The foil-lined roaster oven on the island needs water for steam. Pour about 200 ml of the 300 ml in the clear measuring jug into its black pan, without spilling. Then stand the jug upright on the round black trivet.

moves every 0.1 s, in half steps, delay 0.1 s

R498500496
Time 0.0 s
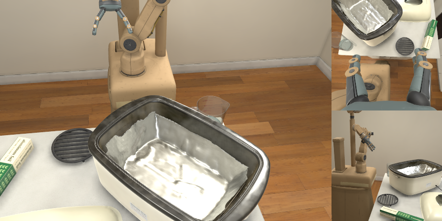C541 R458630503509574433402494480106t500436622i510562623m490562623e501609537

Rt500497499i500503499m500503499
Rt500489494i500512494m500512494
Rt500479486i500522486m500522486
Rt500475481i500526481m500526481
Rt500480483i500521483m500521483
hold
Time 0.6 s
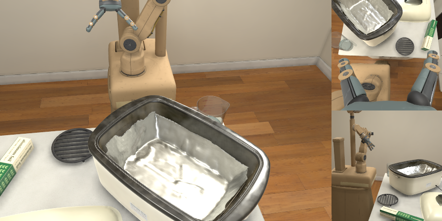C541 R458630503509574433402494480106t500410603i510590604m490590604e501609537

hold
hold
hold
R497506497
R497518497e500518500
R498532496e498536501
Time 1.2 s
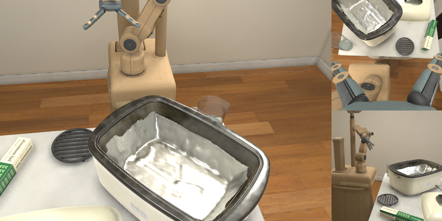C541 R458632503510574433402494480106t500407600i510591603m490591603e501611537

R498544496e501544502
R498554496e504544500
R497552497e504542500
R497540497e500540500
R498538496e498540501
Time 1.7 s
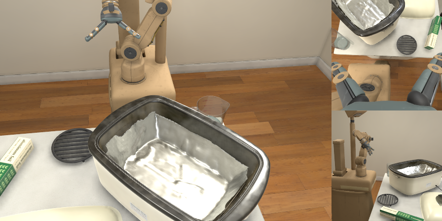C541 R458645503510574433402494480106t500407600i510591603m490591603e501622537

R498540496e501542502
R498536496e498540501
R497526497e496536500
hold
hold
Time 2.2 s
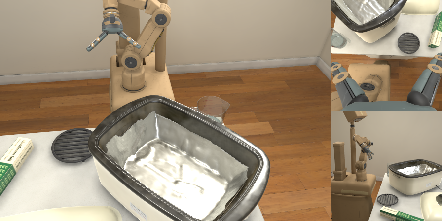C541 R458652503509574433402494480106t500407600i510591603m490591603e501632537

hold
hold
R498502496i500502498m500502498
R498506486498494496500t500506505i500496504m500496504
R497510473497486493500t500512510i500489508m500489508
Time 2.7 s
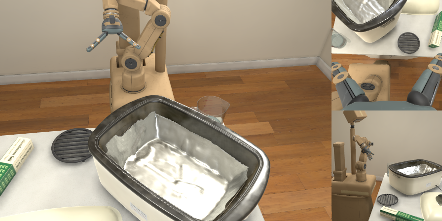C541 R458653502511573433403495478106t500409602i510591603m490591603e500631538

R499512454492480488500i500489508m500489508
R503514439490480487500i500496503m500496503
R514516425489482485500i500496502m500496502
R526518416487484486500t500493493i500499500m500499500
R536518415488486488500t500501500i500495503m500495503
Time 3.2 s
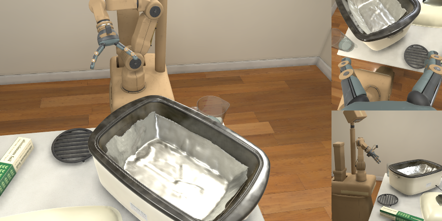C541 R462657485533565431408504460106t500419611i510580612m490580612e489627549

R547518419489488490500t500501501i500499501m500499501
R559516427488490492500
R568514432487492495500
R575512442488492497500
R579510451488494497500
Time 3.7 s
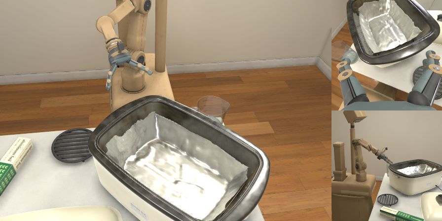C541 R479661466543556430413505451106t500420612i510579613m490579613e478625554

R578508460486496498500
R581508470486496498500
R580506479487496499500
R580502488488498499500
R577500496488500499500
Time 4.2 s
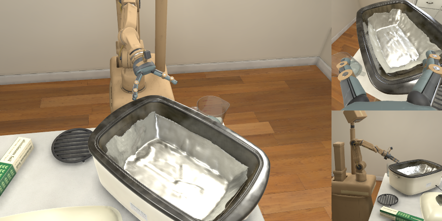C541 R502663459546548425415500448106t500420612i510579613m490579613e469625553

R576500503488500499500
R572498509488502497500
R568496513488504497500
R564496519490504498500
R563496522492506497500
